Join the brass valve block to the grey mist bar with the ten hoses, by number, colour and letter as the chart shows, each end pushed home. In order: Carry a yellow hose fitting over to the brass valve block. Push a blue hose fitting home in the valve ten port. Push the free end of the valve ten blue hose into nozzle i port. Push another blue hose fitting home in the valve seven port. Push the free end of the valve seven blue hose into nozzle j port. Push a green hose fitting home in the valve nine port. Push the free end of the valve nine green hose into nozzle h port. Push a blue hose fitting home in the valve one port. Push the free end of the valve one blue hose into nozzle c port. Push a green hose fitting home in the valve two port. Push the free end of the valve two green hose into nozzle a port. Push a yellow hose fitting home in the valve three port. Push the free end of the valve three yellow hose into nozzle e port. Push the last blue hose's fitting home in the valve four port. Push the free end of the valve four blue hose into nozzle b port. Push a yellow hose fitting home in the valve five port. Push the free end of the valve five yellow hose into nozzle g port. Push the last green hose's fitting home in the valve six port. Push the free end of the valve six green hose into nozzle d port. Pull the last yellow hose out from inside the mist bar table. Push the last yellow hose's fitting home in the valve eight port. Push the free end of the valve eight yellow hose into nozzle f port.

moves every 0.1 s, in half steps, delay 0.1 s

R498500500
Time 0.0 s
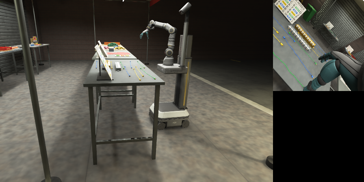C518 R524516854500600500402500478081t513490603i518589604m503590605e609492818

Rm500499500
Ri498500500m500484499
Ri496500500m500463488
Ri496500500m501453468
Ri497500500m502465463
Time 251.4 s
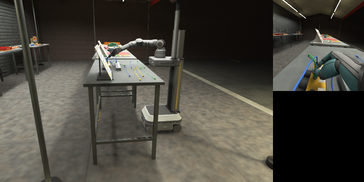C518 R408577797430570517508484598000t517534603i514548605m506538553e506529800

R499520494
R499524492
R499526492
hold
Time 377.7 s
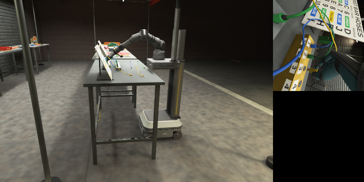C518 R417575737441573534446496416003t512527604i513548606m506538553e516505707

R501514504
R500514502
R500514502
hold
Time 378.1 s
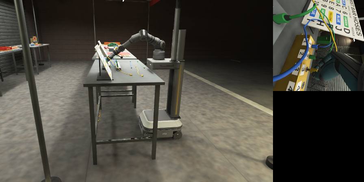C518 R417577737441574531446492416003t512527604i513548606m506538553e515506708

hold
Rt502511497i502488496
Rt502513496i502486495
Rt503515495i503484494
Rt503517494i503482492
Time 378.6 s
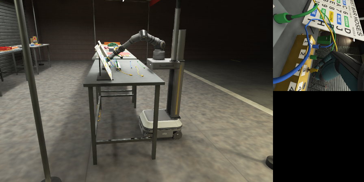C518 R417578737441574531446492416003t511527604i513548606m506538553e515507708

Rt504520493i504479491
R500506502t503520493i501478490
R502510502
R500512502t504521492
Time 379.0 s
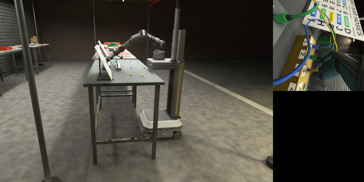C518 R417578737441574530446492416002t510528604i514548606m506538553e515507708

R500514502
hold
hold
hold
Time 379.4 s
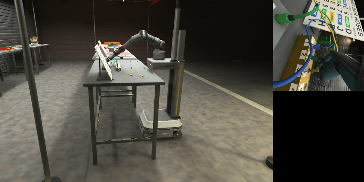C518 R417579736440574530447492416002t509528604i513548606m506538553e514507708

R500504502
R500500502t506515495i503484493m500500501
R500498502t505505499i501496498m499499505
R498496502498500498500t504498500i500504499m499499506
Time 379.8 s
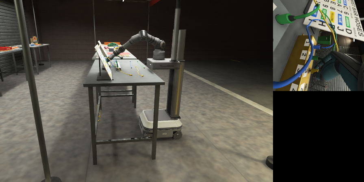C518 R417579736440574530447492416002t509528604i513548606m506538553e514507708

R497492504492500497500t503497500i499505499m500499504
R497486506486500496500t503498500i499505499m500500502e492496511
R497480508482498497500t502499500i499504500m500500502e491490517
R497478508482498497500i499504500
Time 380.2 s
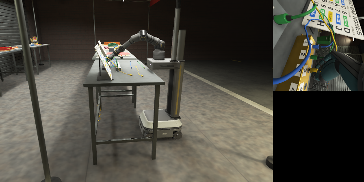C518 R417578737441576529446490416006t512525604i513552605m505537559e514506709

Rm500500502
Rt499500500i500500501m500500502
R500496502i500498500m500500502
Ri500498500m500500502
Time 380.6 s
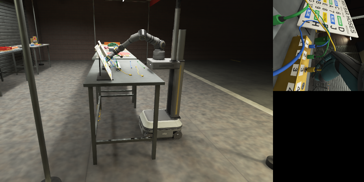C518 R417576737442578522447485417008t513525604i513555605m505537561e513505711

Rm500500502
hold
hold
hold
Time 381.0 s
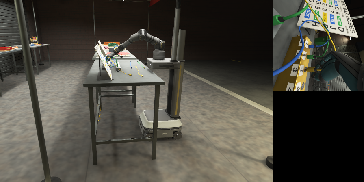C518 R417576737442579522447484417007t512525604i513553605m505537563e513505711

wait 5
Rt500499500m500500499
R500498500t500504500i500496500
R498496498
Ri500496500
Rt500504500i500497500
Rt501503499i501497499m500500499
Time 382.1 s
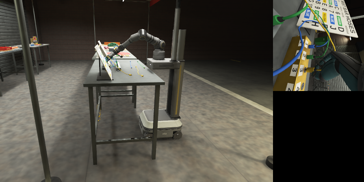C518 R417576737442579522447484417002t512528604i513550605m505537562e513505711

Rt501504499i501496499m500500497
R502502502
R501506504m500500497
R503510505
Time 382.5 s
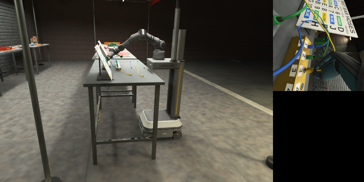C518 R417575737442578522447484417000t513530604i514548605m505537560e513505711

R501514506i500497499m500500498
R501512504
hold
hold
